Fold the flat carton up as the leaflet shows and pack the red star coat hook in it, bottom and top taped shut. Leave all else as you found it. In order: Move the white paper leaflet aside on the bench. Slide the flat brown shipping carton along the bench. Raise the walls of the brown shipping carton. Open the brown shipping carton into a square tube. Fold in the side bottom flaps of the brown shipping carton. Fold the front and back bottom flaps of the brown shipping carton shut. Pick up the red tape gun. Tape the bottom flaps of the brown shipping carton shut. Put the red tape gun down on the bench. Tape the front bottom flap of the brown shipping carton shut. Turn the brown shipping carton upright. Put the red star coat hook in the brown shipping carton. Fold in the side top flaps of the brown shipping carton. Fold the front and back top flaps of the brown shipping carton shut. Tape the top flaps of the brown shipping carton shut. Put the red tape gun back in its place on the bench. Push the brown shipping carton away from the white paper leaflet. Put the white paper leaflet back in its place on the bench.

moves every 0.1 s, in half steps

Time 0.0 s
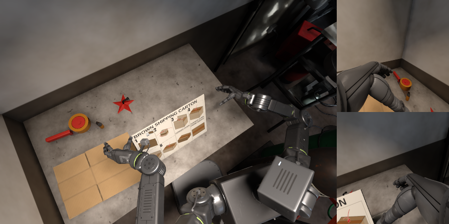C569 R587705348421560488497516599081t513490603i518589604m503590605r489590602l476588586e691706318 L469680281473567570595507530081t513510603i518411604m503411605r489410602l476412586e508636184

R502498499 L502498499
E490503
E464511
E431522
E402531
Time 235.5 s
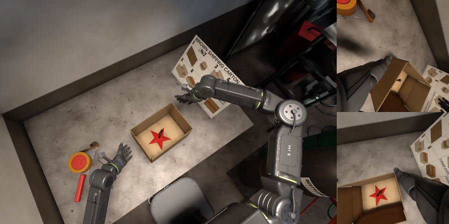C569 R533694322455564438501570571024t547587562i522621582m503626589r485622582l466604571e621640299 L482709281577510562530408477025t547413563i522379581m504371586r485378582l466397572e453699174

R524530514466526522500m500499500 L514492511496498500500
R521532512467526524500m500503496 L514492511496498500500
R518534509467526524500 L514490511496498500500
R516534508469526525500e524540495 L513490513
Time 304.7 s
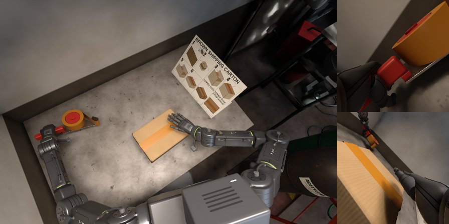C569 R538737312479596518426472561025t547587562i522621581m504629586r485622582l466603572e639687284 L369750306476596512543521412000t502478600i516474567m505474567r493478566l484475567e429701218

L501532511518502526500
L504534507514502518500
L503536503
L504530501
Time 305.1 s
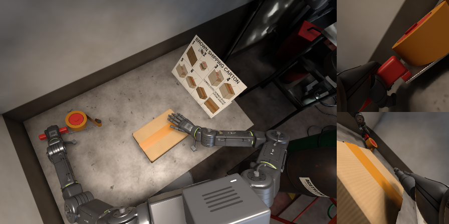C569 R538737312479596518426472561025t547587562i522621581m504629586r485622582l466603572e639687284 L368757308463591520538534414000t502478600i516475567m505474567r493478566l484475567e433705220

L502522499
hold
L502504499499500502500
hold
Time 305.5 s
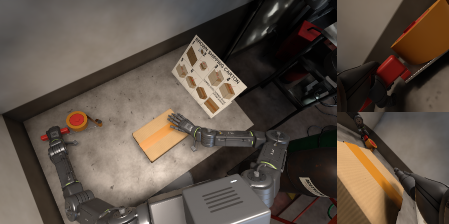C569 R538737311479596518426472561025t547587562i522621581m504629586r485622582l466603572e639687284 L368760308465591521538534414000t502478600i516475566m505474567r493478565l484475567e433705221

hold
hold
L501502498500500506500t501498500i500500497m500500496r500500498l502501497
Lt500499500i500500499m500500499r500500499l501501499
Lt500501500i500499500m500499500r500499500l499500500
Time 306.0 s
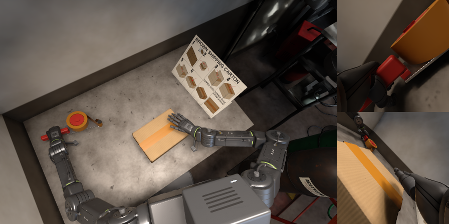C569 R538737311479596518426472561025t547587562i522621581m504629586r485622582l466603572e639687284 L368760308464591521538535414000t502479600i516474567m505474568r493478566l484475568e433705221

Li500499501m500499500r499499500l499499500
L502498501t500502500i500499501m500499500r499498500l499499500
Lt500502501i500499501m500498500r499498500l499499500
Lt503509503i501493517m499489517r498488516l499492510
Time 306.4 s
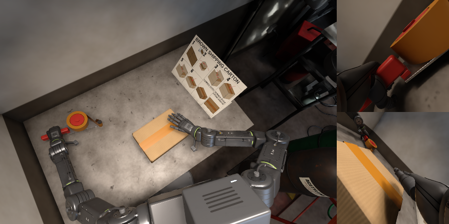C569 R538737312479596518426472561025t547587562i522621581m504629586r485622582l466603572e639687284 L368761308464591521539535414000t501482600i516473569m505472569r492476568l482474570e434705222

Lt504518504i502471534m499464532r497463531l496466523
Lt506522503i501461534m500458532r498453530l493449519
Lt508518501i500467519r499467518l493455508
Lt507514500i500479505m499484505r499481505l499477499
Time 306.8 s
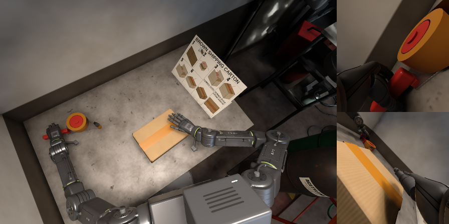C569 R538737311479596518426472561025t547587562i522621581m504629586r485622582l466603572e639687284 L368760308463590521538535414053t506500604i517436605m504431604r490433601l475424591e434705222

Lt509511499i500488501m499492502r500491502l502497500
L501502496t512510499i500491501r500493501l502502501
L501494496500500500500t513509498r500495500l501501500
L501480496t513507498i500497500m500498500
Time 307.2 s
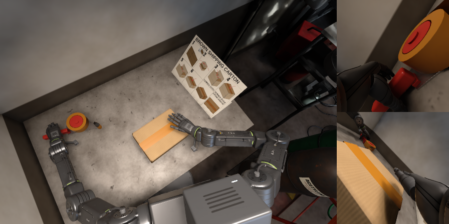C569 R538737312479596518426472561025t547587562i522621581m504629586r485622582l466603572e639687284 L368759308462590520537535414069t513507604i517426606m503426605r490425602l477424591e434705221

L502454499t511504498
L501424498t502498500m500499500
L502400499t495493501
L501392496t493491502
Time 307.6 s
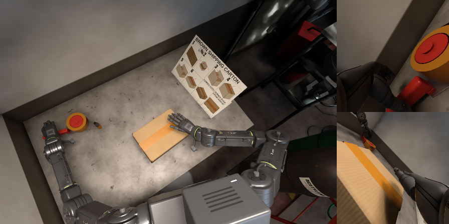C569 R538737312479596518426472561025t547587562i522621581m504629586r485622582l466603572e639687284 L368747308462590520537535414068t517505604i518425605m504425605r490424602l478426592e433704217

L502420499t494491501
L501454498t497493500
hold
Ll499497499
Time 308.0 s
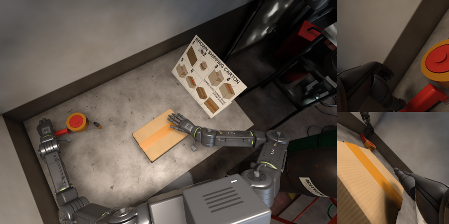C569 R538737312479596518426472561025t547587562i522621581m504629586r485622582l466603572e639687284 L368739308462590520538535414060t513497604i518425605m503425605r490424602l478426592e430702215

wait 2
L502498499
R502498499498502501500 L504498499501500498500
R503498503488508505500 L519494499501504490500
R504498509477516510500 L535490499499508479500
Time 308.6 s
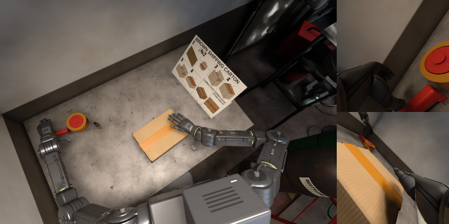C569 R538737312478596516427473562025t547587562i522621581m504629586r485622582l466603572e639687284 L369739308464591521538535414059t513497604i518425605m503425605r490424602l477425592e430702214

R505498514469522515500 L548486498499510473500
R505498514465526515500 L552486499500510469500
R505498514464526517500 L554486500501510467500
R505498514464526517500 L554486500501512467500
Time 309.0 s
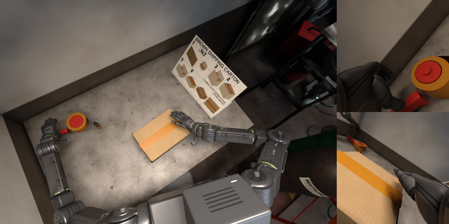C569 R539737314470595499440482578025t547587562i522621581m504629586r485622582l466603572e640686284 L378737308483596522538527412059t513497604i518425605m503425605r490424602l477425592e428700212

R504498516464526517500 L554484500501512467500
R505498514464526517500 L554484498501512467500
R506498516465526515500 L554486498501512465500
R507500514465526515500 L554488498501512465500
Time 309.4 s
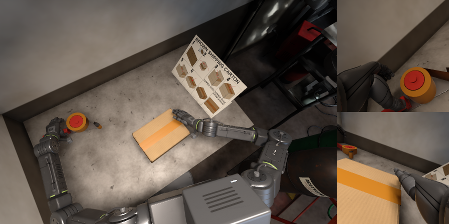C569 R539736316460590485453494588025t547587562i522621581m504629586r485622582l466603572e640686284 L388735308503597523537521409059t513497604i518425605m503425605r490424602l477425592e426698210

R507500514465526515500 L554486500501510467500
R505500514464526517500 L554486500501510467500
R507500514464526517500 L552486499499510467500
R507500514464526517500 L552488499501512467500
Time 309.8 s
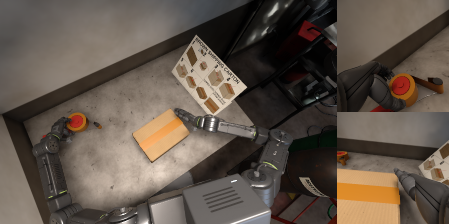C569 R539736318450583475465508593025t547587562i522621581m504629586r485622582l466603572e640685284 L396733309520595523535515407059t513497604i518425605m503425605r490424602l477425592e426698210

R507500512464526517500 L554488500501512467500
R505500512464526517500 L554488500501512467500
R505500512465526515500 L554488500501512467500
R505500512465526515500 L554488500501512467500
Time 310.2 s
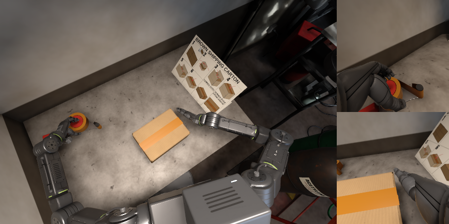C569 R539736320436569466480527594025t547587562i522621581m504629586r485622582l466603572e641685284 L407731309541589520530508405059t513497604i518425605m503425605r490424602l477425592e427698211

R505500512465526515500e499496504 L553488502501510467500
R505502512464526517500 L551488501501510467500
R505502512464526517500 L552488499501510467500
R506502510462526517500 L552490499501512467500
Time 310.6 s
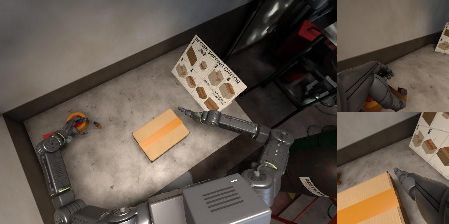C569 R540736322426557463489543590025t547587562i522621581m504629586r485622582l466603572e641685284 L415729309556581518526503404059t513497604i518425605m503425605r490424602l477425592e428700212

R506500510462526517500 L554490500501512467500
R506500510465526515500 L554490500501512467500
R506500510465526515500 L554490500501510467500
R504500509467526516500 L551490501500510469500e507508512
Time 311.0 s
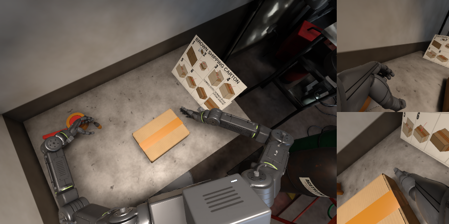C569 R540736324415540465498563578025t547587562i522621581m504629586r485622582l466603572e641685283 L425727309573567514519499402059t513497604i518425605m503425605r490424602l477425592e431703214

R502500507476518512500 L537492500500508477500e502502509
hold
hold
hold
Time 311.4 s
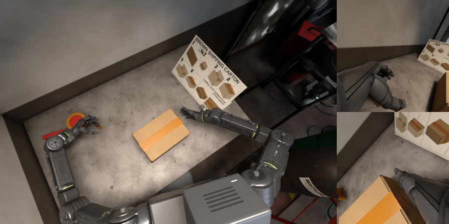C569 R540736325412534468499569573025t547587562i522621581m504629586r485622582l466603572e641686283 L429727309578561511516497401059t513497604i518425605m503425605r490424602l477425592e431703215

hold
hold
hold
L503496497
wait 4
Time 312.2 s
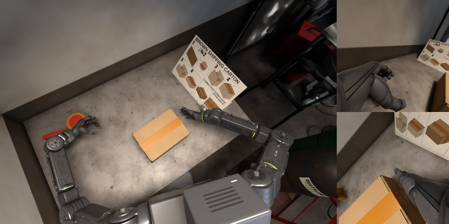C569 R540736325412534468499568573025t547587562i522621581m504629586r485622582l466603572e641686283 L429726309578561511516497401059t513497604i518425605m504425605r490424602l477425592e431703215

R480514480
R460526464500502500500
R449526457
R456514463
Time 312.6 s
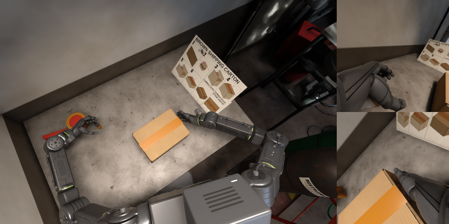C569 R534739320412534468500569573025t547587562i522621581m504629586r485622582l466603572e638690283 L429726309578561511516497401059t513497604i518425605m503425605r490424602l477425592e431703215

R462504471
R464500472
R457498468
R446500461m500500499
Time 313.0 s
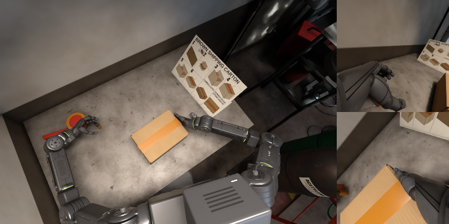C569 R529739316412534468500568573025t547587562i522621581m504629585r485622581l466603572e635694282 L429726309578561511516497401059t513497604i518425605m503425605r490424602l477425592e431703215

R432498453e454542500
R420498443m500499500e444548500
R411500437r500499501
R408500434m500500501
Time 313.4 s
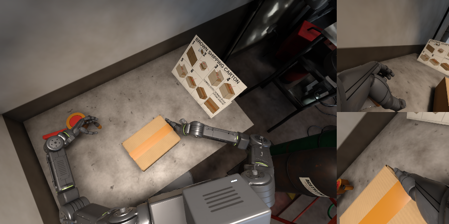C569 R514740307412534468500568573025t547587562i522621581m504629585r485622581l466604571e626702282 L429726309578561511516497401059t513497604i518425605m503425605r490424602l477425592e431703215

R404500433m500500501
R401498430
R397498429e406552481
R397498427
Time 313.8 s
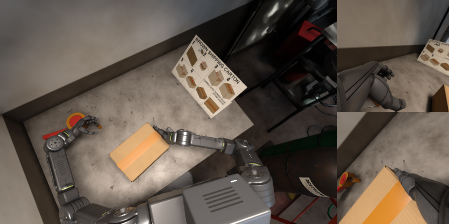C569 R500740297412534468500568573025t547587562i522621581m504629586r485622582l466604571e612712278 L429726309578561511516497401059t513497604i518425605m503425605r490424602l477425592e431703215

R399500430
R405500431
R408500434e406530473
R413498438l500498502e410522474
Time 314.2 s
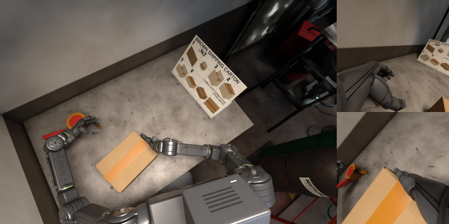C569 R481740284412534468500568573025t547587562i522621581m504629586r485621582l467604571e596718274 L429726309578561511516497401059t513497604i518425605m503425605r490424602l477425592e431703215

R418498441e415516475
R427498447
R440498455
R452498464
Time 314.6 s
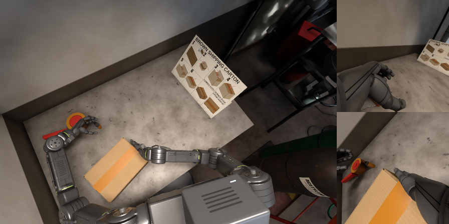C569 R470740277412534468500568573025t547587562i522621581m504629586r485621582l466603572e583721269 L429726309578561511516497401059t513497604i518425605m503425605r490424602l477425592e431703215

R468498473
R481498485
R509492505
R530486520
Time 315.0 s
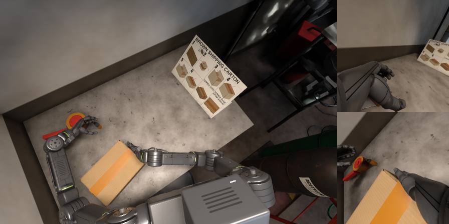C569 R466740274412534468500568573025t547587562i522621581m504629586r485621582l466603572e579721267 L429726309578561511516497401059t513497604i518425605m503425605r490424602l477425592e431703215

R533486523
Rl500501499
R509496505
hold
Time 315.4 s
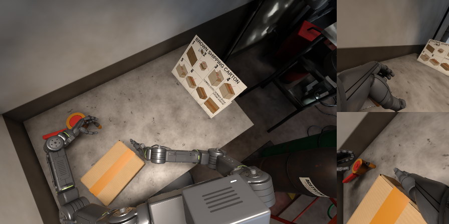C569 R470738277411534468500569573025t547587562i522621581m504629586r485621582l466603572e582721269 L429726309578561511516497401059t513497604i518425605m503425605r490424602l477425592e431703215

hold
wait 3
R504498499
hold
hold
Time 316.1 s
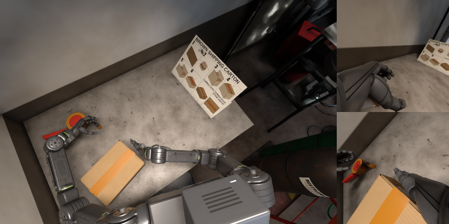C569 R470738277411534468500569573025t547587562i522621581m504629586r485621582l466603572e583721269 L429726309578561511516497401059t513497604i518425605m503425605r490424602l477425592e431703215

hold
R506486541512496501500e505484536
R510472586524492502500e512470563
R518458621534488503500e519456584
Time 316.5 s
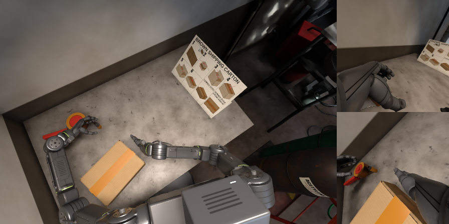C569 R470736282412535469498564576025t547587562i522621581m504629586r485621582l466603572e583719273 L429726309578561511516497401059t513497604i518425605m503425605r490424602l477425592e431703215

R523454630537488502500e523450583
R526448627535488499500e526446579
R531446624533490499500e526444575 L503498497
R535442623532490496500e528440572
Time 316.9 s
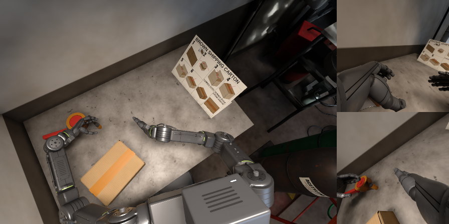C569 R475728307414542470492546589025t547587562i522621581m504629586r485621582l466603572e588710287 L429726309578561511516497401059t513497604i518425605m503425605r490424602l477425592e431703214

R540442622530492496500e529438568
R545438620529494493500e531434564
R548438616525496492500
R553434611523496492500
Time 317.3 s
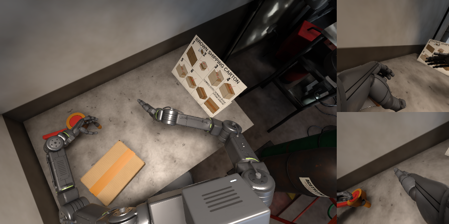C569 R482718327417550475490531594025t547587562i522621581m504629586r485621582l466603572e593700298 L429726309578561511516497401059t513497604i518425605m504425605r490424602l477425592e431703214

R557434611521498491500
R562434608520500489500
R565434604516502488500
R570432602513504489500e532432534
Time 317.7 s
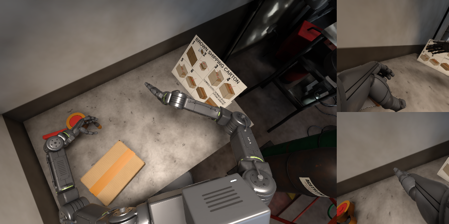C569 R492708345421558480491522597025t547587562i522621581m504629586r485621582l466603572e599689305 L429726309578561511516497401059t513497604i518425605m503425605r490424602l477425592e431703214

R574432596511506490500e534434528
R579432593509510490500
R583434591505512491500
R588434588503514490500
